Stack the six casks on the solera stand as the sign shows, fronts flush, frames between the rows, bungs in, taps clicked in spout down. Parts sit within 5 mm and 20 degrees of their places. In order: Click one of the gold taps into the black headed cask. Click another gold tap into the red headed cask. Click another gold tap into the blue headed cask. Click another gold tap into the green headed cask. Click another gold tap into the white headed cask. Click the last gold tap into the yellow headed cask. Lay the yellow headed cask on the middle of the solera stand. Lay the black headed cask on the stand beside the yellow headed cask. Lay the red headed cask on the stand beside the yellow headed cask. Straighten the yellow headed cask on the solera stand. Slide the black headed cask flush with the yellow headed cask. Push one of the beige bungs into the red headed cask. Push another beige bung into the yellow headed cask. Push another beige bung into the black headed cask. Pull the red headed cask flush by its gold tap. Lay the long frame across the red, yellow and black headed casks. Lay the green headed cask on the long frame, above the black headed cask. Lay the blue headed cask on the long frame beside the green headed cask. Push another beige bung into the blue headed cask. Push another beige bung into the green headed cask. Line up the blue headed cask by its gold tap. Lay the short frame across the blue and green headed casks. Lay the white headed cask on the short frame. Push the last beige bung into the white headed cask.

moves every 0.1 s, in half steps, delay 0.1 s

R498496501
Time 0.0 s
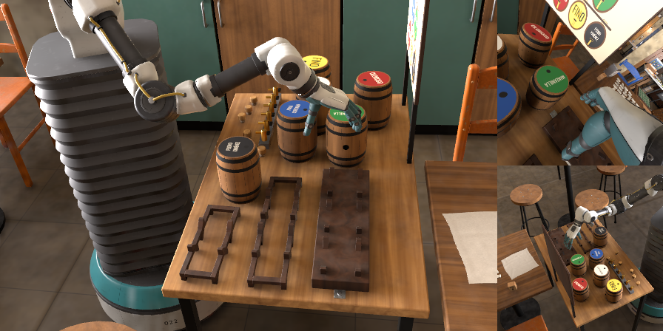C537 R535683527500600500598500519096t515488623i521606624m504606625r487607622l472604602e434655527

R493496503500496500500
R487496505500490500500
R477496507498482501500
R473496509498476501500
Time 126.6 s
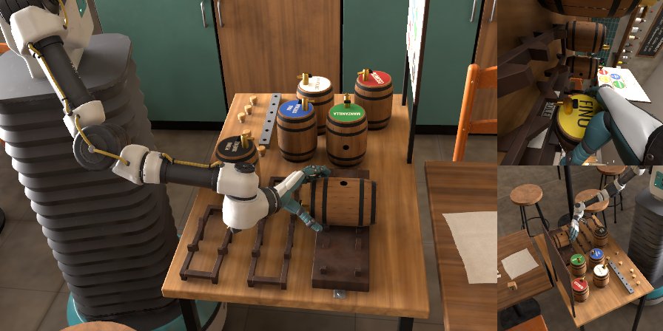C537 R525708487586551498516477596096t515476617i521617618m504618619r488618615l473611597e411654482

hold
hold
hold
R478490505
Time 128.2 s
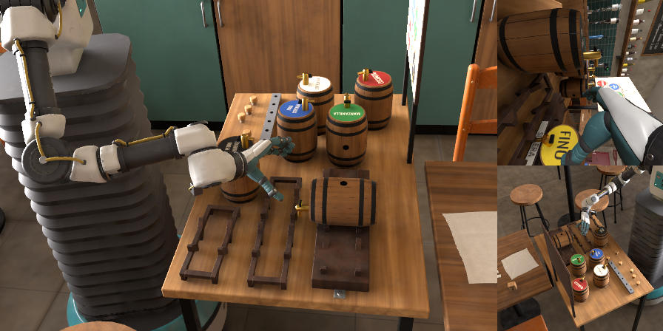C537 R503694499574567503515478596096t515480618i521615619m504615620r488616616l472613596e387653471

R452440566496502536500
R440446569493502540500
R429452569491504541500
R421462565490504539500
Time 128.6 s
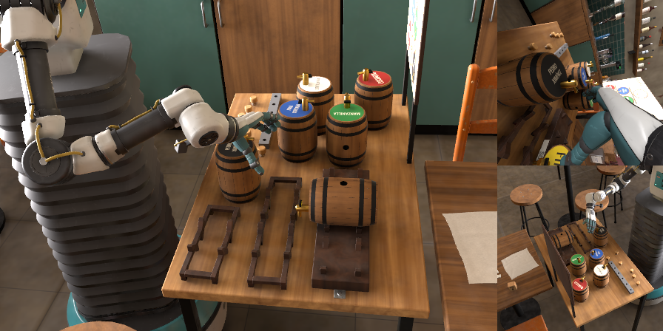C537 R493683511556583501520486597096t515478618i521615619m504615620r488616616l472613596e386655474

R420468562491506536500
R432476550493504529500
R448486537494504522500
R472508520497502514500
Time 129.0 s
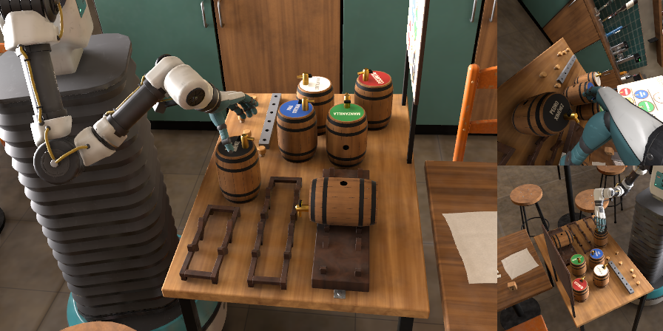C537 R476677522535594493525498597096t515478618i521615618m504615620r488616616l472613596e386664488

R489526511499500507500
R497526503
hold
hold
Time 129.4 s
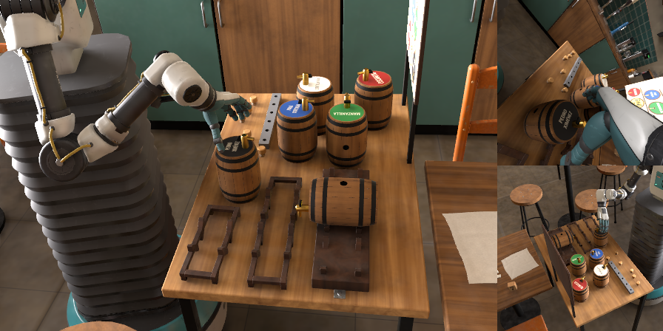C537 R474681524530595492526500597096t515478618i521615618m504615620r488616616l472613596e385666492

hold
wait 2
R502498504
R503498503
hold
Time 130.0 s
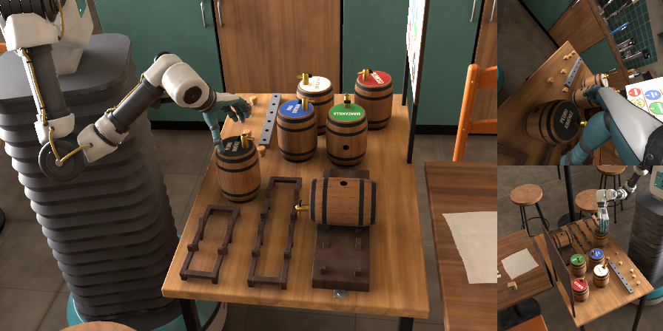C537 R474681524530595492526500597096t515478618i521615618m504615620r488616616l472613596e385666492

hold
hold
R500522504500502500500
R500544504501506502500
R500558504
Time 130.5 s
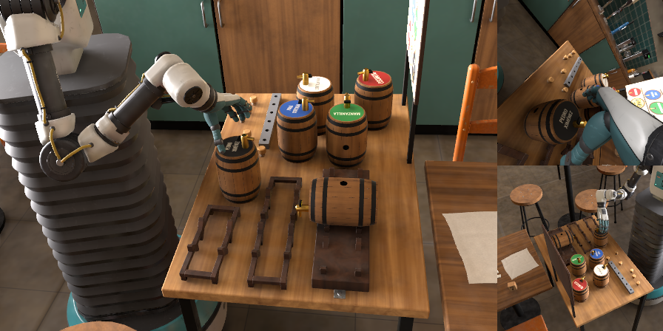C537 R474684524530595492526500596096t515478618i521615618m504615620r488616616l472613596e383667495

R502556504
R499558503
R499556503
R499542503
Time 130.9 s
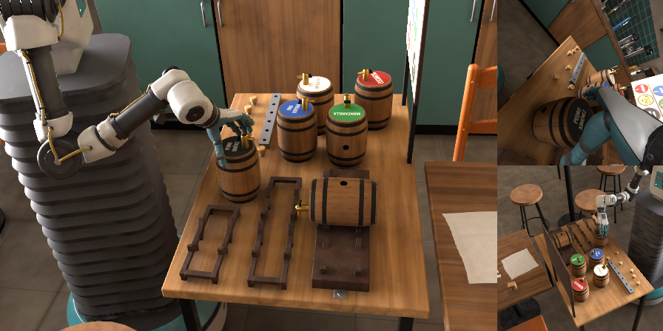C537 R474694524529595492528500596096t515478618i521615618m504615620r488616616l472613596e380668499

R501524502
hold
R501502502
hold
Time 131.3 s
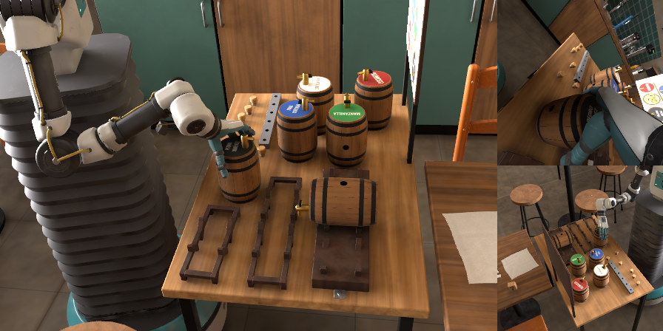C537 R474700524529595492528500596096t515478618i521615618m504615620r488616616l472613596e379669501

Rt500505503i500495503m500496503r500495503l500495503
hold
Rt500505503i500495503m500496503r500495503l500495503
Rt500506503i500501499m500495503r500495503l500495504
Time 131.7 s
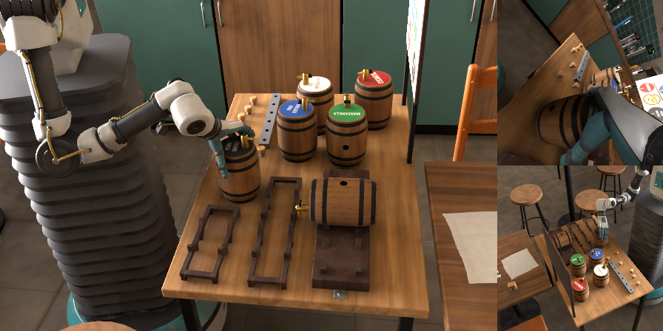C537 R474700525529595492528500596096t515481620i521613620m504613622r488613618l472609598e379669501

Rt500504502m500499500r500495503l500495504
R500498500t500521504i500488504m500494501l500497502
Rt501544502i499475506m500486501l500499501
Rt503561495i499464506m500478502r500488503
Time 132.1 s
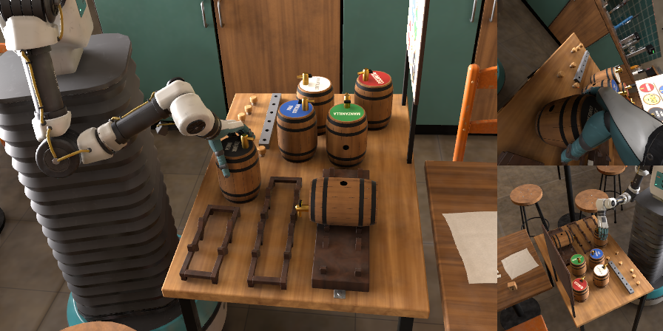C537 R474700524529595492528500596096t515490623i521611621m504612623r488608621l472604602e379669501

Rt502557494r500487503
Rt502557494m500478501
Rm500479502r501489502
hold
